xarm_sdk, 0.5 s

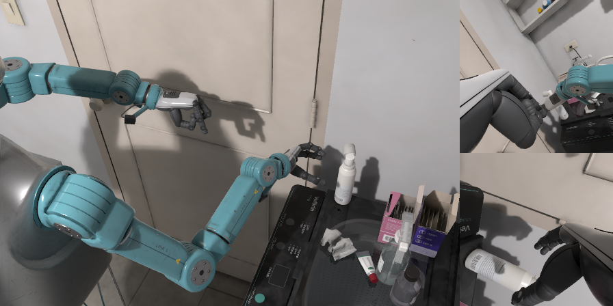R 542 -564 139, 30 -83 -46, 94 34 0, 81, tips 15 -1 124, 21 95 126, 4 95 125. L 444 -275 279, 0 -56 -83, -37 77 -52, 0, tips 21 -44 80, 17 -47 124, 6 -43 75. Camera -332 -714 1090, 63 30 -71, 38 -92 -5
right.set_servo_cartesian([541.5, -563.7, 138.5, -179.9, 62.6, 110.0])
right.set_gripper_position(716)
right.move_thumb(15.1, -0.8, 124.3)
right.move_index(21.0, 95.1, 125.6)
right.move_middle(4.0, 95.0, 125.4)
left.set_servo_cartesian([443.9, -274.8, 278.9, -147.6, -12.1, -161.9])
left.set_gripper_position(0)
left.move_thumb(20.8, -44.0, 80.3)
left.move_index(17.4, -46.7, 124.2)
left.move_middle(6.2, -43.3, 74.5)

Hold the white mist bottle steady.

right.set_servo_cartesian([565.4, -617.3, 104.0, -179.8, 62.6, 111.8])
right.set_gripper_position(598)
right.move_thumb(15.2, 8.1, 124.3)
right.move_index(20.9, 88.1, 125.6)
right.move_middle(4.0, 88.8, 125.4)
left.set_servo_cartesian([443.9, -275.1, 278.8, -147.6, -12.1, -161.9])
left.move_thumb(21.2, -44.3, 80.1)
left.move_index(17.4, -48.0, 124.8)
left.move_middle(6.2, -43.3, 74.4)
